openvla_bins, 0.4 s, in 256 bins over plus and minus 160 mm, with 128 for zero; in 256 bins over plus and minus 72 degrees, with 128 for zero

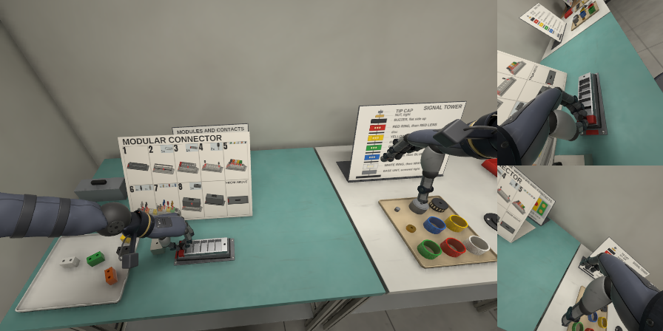R 326 20 442, 0 73 68, -10 -68 73, 96, tips 15 -12 123, 21 106 124, 4 106 125, -13 107 122, -28 104 102. L -203 238 623, -1 73 68, -89 31 -34, 4, tips 17 -38 123, 24 -57 124, 6 -58 124, -10 -43 56, -22 -42 51. Base. Head -6 43. Camera 652, 0 -73 -68

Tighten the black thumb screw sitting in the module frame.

128 128 128 128 128 128 255 128 128 128 128 128 128 128 128 128 128 128 128 128 128 128 128 128 128 127 151 150 0 128 128 128 128 128 128 128 128 128 128 128 128 128 128 128 128 128 128 128 128
